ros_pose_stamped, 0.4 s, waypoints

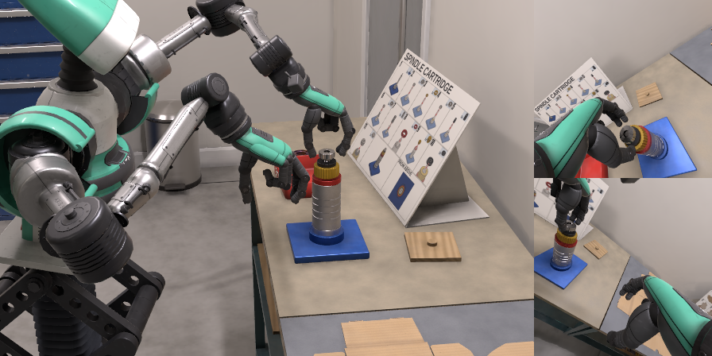R 428 -148 220, 0 0 -100, 98 19 0, 67, tips 15 6 125, 24 87 126, 6 87 126, -10 40 66, -21 39 60. L 511 89 209, 0 -1 -100, -93 -36 0, 43, tips 15 -18 124, 24 -76 126, 7 -75 126, -10 -40 66, -21 -39 60. Camera 600 -1528 875, -12 91 -41, 99 12 -2
right_pose: {position: {x: 0.4281, y: -0.1480, z: 0.2195}, orientation: {x: -0.635, y: -0.772, z: -0.001, w: 0.001}}
right_gripper: {position: 0.0667}
right_thumb: {thumb_x: 0.0153, thumb_y: 0.0058, thumb_z: 0.1246}
right_index: {index_x: 0.0241, index_y: 0.0875, index_z: 0.1256}
right_middle: {middle_x: 0.0063, middle_y: 0.0875, middle_z: 0.1255}
right_ring: {ring_x: -0.0095, ring_y: 0.0401, ring_z: 0.0658}
right_little: {little_x: -0.0214, little_y: 0.0392, little_z: 0.0600}
left_pose: {position: {x: 0.5110, y: 0.0888, z: 0.2093}, orientation: {x: 0.824, y: -0.567, z: 0.005, w: 0.004}}
left_gripper: {position: 0.0428}
left_thumb: {thumb_x: 0.0149, thumb_y: -0.0178, thumb_z: 0.1244}
left_index: {index_x: 0.0235, index_y: -0.0760, index_z: 0.1258}
left_middle: {middle_x: 0.0066, middle_y: -0.0754, middle_z: 0.1258}
left_ring: {ring_x: -0.0098, ring_y: -0.0402, ring_z: 0.0661}
left_little: {little_x: -0.0214, little_y: -0.0392, little_z: 0.0597}

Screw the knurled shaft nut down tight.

right_pose: {position: {x: 0.4287, y: -0.1481, z: 0.2191}, orientation: {x: -0.635, y: -0.772, z: -0.001, w: 0.002}}
right_gripper: {position: 0.0669}
right_thumb: {thumb_x: 0.0153, thumb_y: 0.0058, thumb_z: 0.1247}
right_index: {index_x: 0.0240, index_y: 0.0876, index_z: 0.1256}
right_middle: {middle_x: 0.0063, middle_y: 0.0869, middle_z: 0.1255}
right_ring: {ring_x: -0.0096, ring_y: 0.0402, ring_z: 0.0653}
right_little: {little_x: -0.0212, little_y: 0.0392, little_z: 0.0600}
left_pose: {position: {x: 0.5117, y: 0.0883, z: 0.2097}, orientation: {x: 0.990, y: -0.141, z: 0.004, w: -0.001}}
left_gripper: {position: 0.0429}
left_thumb: {thumb_x: 0.0150, thumb_y: -0.0178, thumb_z: 0.1244}
left_index: {index_x: 0.0235, index_y: -0.0758, index_z: 0.1257}
left_middle: {middle_x: 0.0066, middle_y: -0.0762, middle_z: 0.1257}
left_ring: {ring_x: -0.0099, ring_y: -0.0404, ring_z: 0.0655}
left_little: {little_x: -0.0212, little_y: -0.0392, little_z: 0.0597}
